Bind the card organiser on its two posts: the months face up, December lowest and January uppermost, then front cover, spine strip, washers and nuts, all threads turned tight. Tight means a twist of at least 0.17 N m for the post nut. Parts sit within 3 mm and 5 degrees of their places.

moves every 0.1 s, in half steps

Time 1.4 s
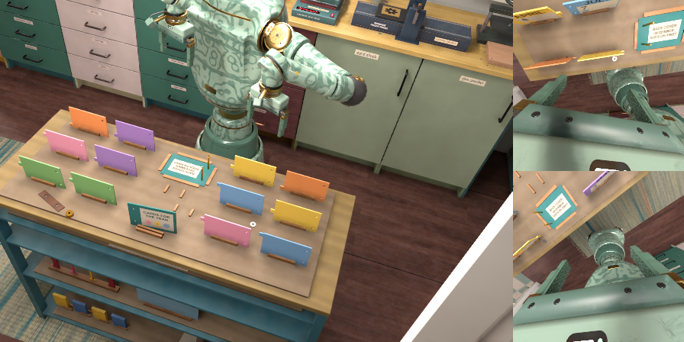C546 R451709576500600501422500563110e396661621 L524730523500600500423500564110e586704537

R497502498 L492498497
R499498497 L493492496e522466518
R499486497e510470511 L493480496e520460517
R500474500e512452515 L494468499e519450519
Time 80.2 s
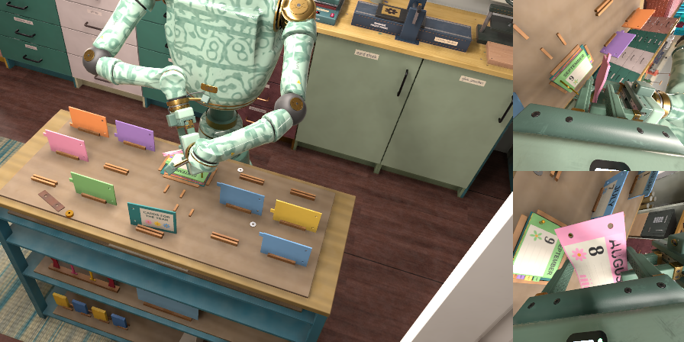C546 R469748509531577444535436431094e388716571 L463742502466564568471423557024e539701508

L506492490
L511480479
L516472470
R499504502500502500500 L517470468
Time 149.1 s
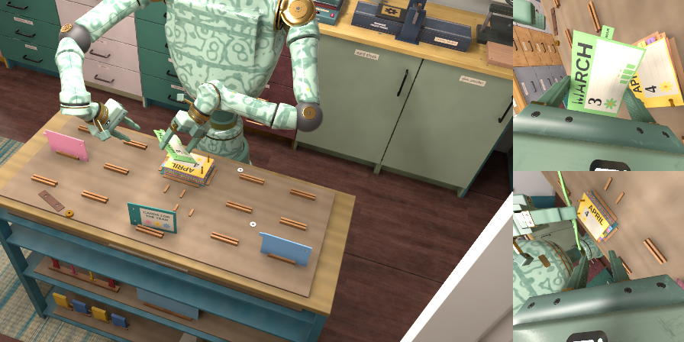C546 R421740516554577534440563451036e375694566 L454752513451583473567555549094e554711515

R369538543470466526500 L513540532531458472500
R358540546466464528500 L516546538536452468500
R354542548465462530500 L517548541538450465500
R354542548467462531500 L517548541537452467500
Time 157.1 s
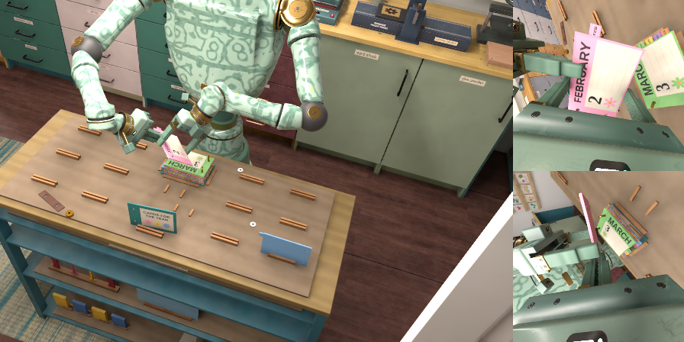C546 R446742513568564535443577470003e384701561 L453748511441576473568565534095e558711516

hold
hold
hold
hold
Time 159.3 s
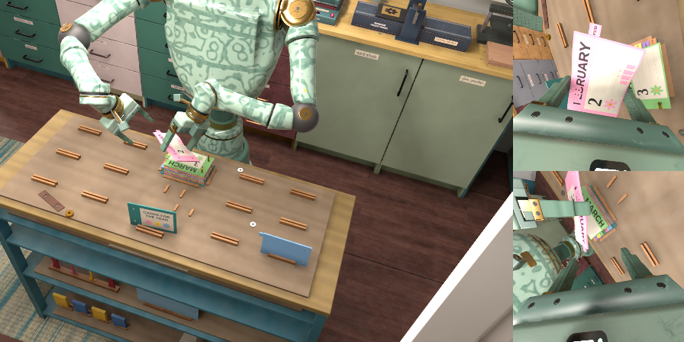C546 R428740519540587530442549434093e375694566 L455754515458587475566548558094e551713516

R443524547459454536531 L516546536535452467500
R446520542460456534500 L516550538535450467500
R452518539463460533500 L518550539535450467500
R462514531469468528500 L516544536531456470500
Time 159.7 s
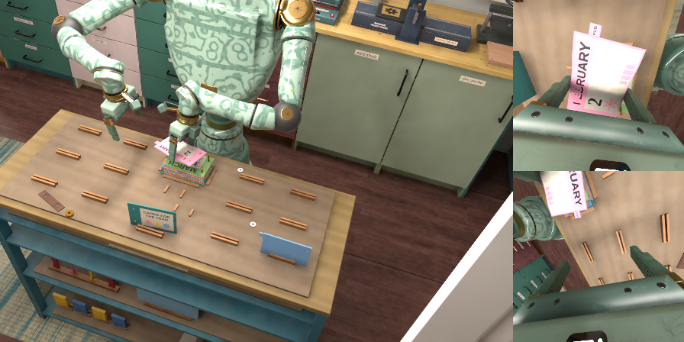C546 R417744528509599509460511409110e367695577 L459765523488599490546514587094e539716518

R471512524477474521500 L511540531525464475500
R482508514487484513500e491508525 L508532521518474483500
R491506506494492506500 L504522512511484490500
L501514506
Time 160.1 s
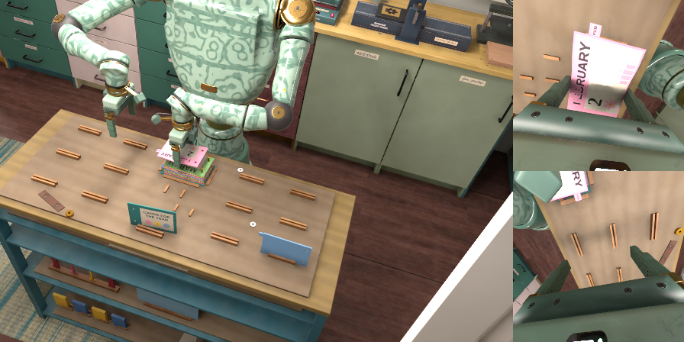C546 R413745531500600500470500405110e364697584 L460770527501600501531499595094e533716519

L501508503
L502504501502500501500
hold
L500502500
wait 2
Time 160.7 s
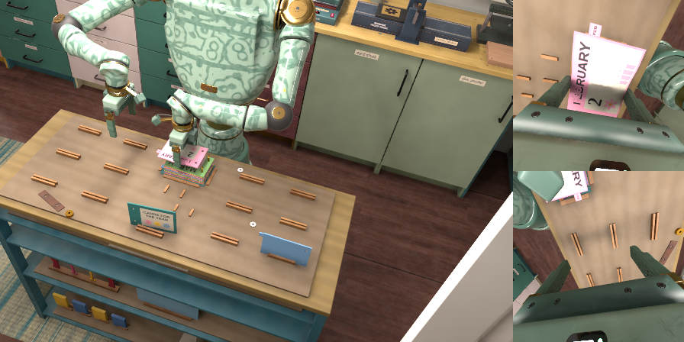C546 R413745531500600500469500405110e364697584 L460771527500600502531498595094e533716519

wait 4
L508504498498500499500
L515504495
L520506494497500501500
L523506493
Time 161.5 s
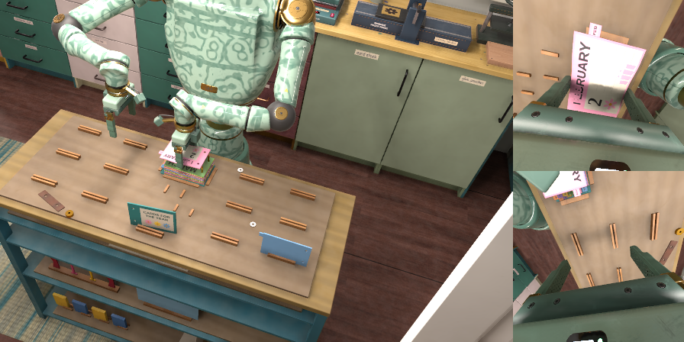C546 R413745531500600500469500405110e364697584 L463771526500600500531499595094e535716519

L517506496
L508508498
R499502502 L503510499
L502512501
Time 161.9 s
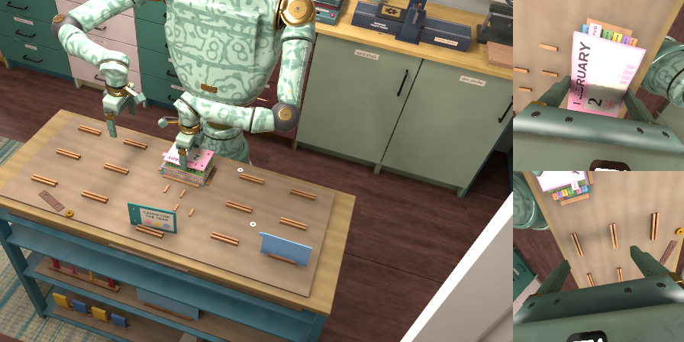C546 R413745531500600500469500405110e364697584 L465773526500600500531500595094e538717519

L502512501
L500512500
hold
hold
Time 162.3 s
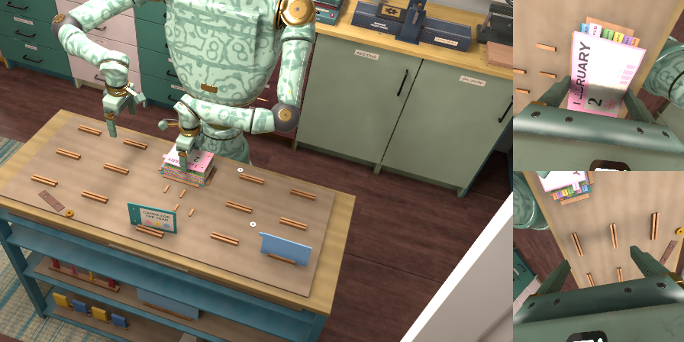C546 R413745531500600500469500405110e364697584 L465774526500600500531500595094e538718520

hold
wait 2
L500506500
L500510500
L502512501
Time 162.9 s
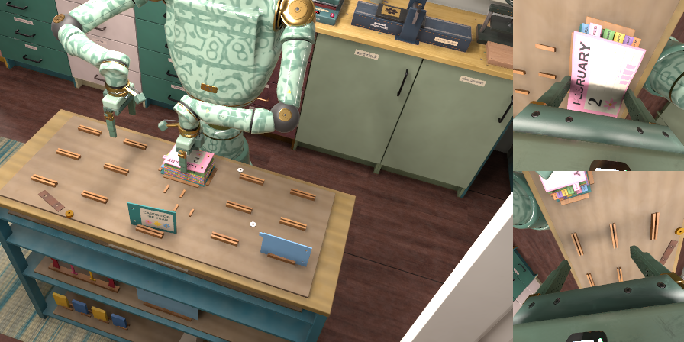C546 R413745531500600500469500405110e364697584 L465775526500600500531500595094e538718520

L502512501499500502516
hold
L500504500
hold
hold
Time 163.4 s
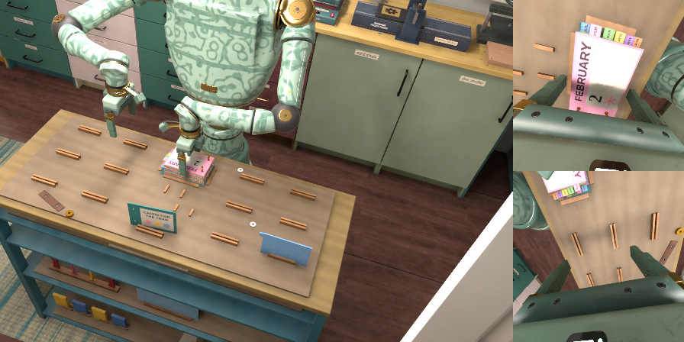C546 R413745531500600500469500405110e364697584 L465777526500600500531500595110e538719521

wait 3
L500500500
L500492500
L500480500
L499464502
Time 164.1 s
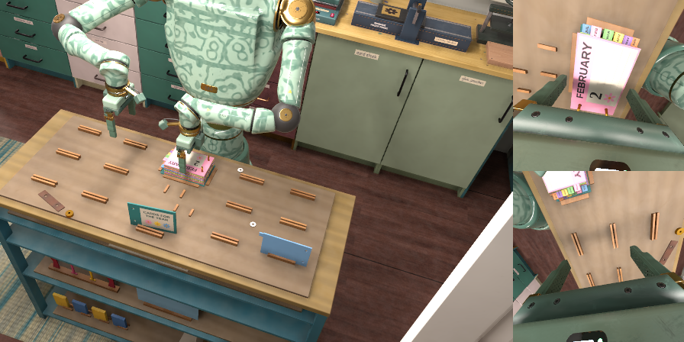C546 R413745531500600500469500405110e364697584 L465774526500600500532501595110e538718520

L500452500
L502438497
L507432493e500462469
L521448478e516468475
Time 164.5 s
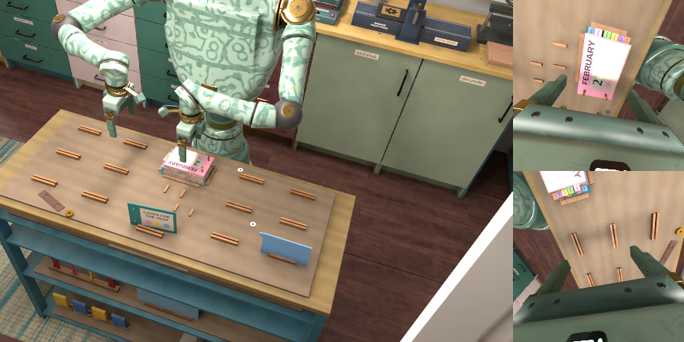C546 R413745531500600500469500405110e364697584 L466759524499600499532501595110e538711514

L533472462e533476481
L548488445e550482489
L563498429e564486493
L576502416e575486497
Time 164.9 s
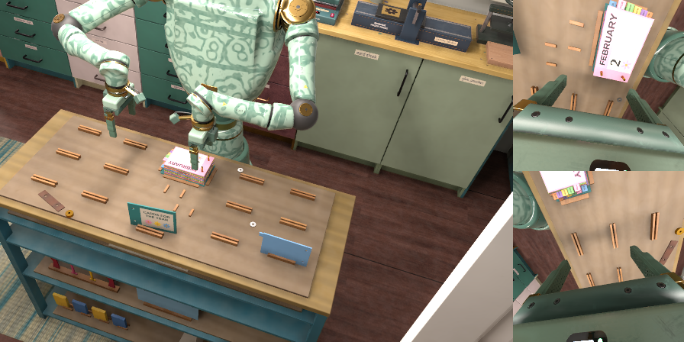C546 R413745531500600500469500405110e364697584 L476757513500600500531500595110e549707512

L586502403e577484501
L594502391e574480506
L599502387e566480508
L601502384
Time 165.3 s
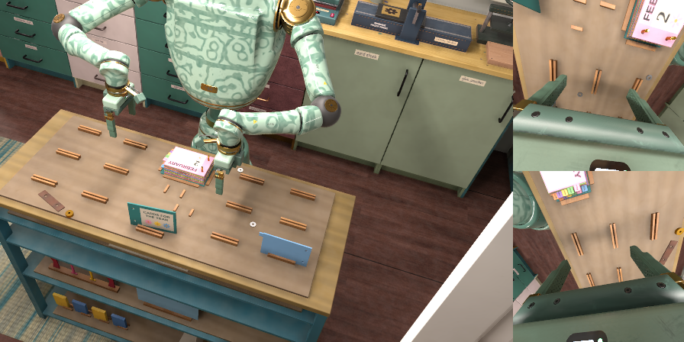C546 R413745531500600500469500405110e364697584 L499757486500600500532500595110e565704513

L602502382498500499460
L600500385498500499460
L597500391497500501460
L589502400497500501466
